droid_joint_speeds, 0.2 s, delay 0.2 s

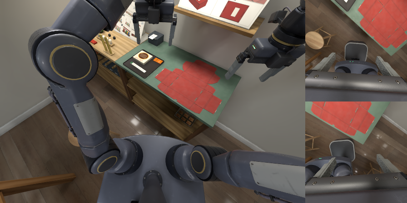R joints -3 -6 5 85 -20 103 4, 331 -299 387, 0 0 -100, 0 -100 0, 110. L joints -40 33 -3 46 -16 113 33, 444 33 430, 0 0 -100, 0 -100 0, 110. Torso joints 495. Base. Head 5 60. Camera 38 5 672, 50 4 -87, 9 -100 0

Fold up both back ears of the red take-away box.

[0.00, 0.00, 0.00, 0.00, 0.00, 0.00, 0.00, 0.00, 0.00, 0.00, 0.00, 0.00, 0.00, 0.00, 0.00, 0.00, 0.000, 0.150, 0.204, -0.43, 0.00, 0.00]
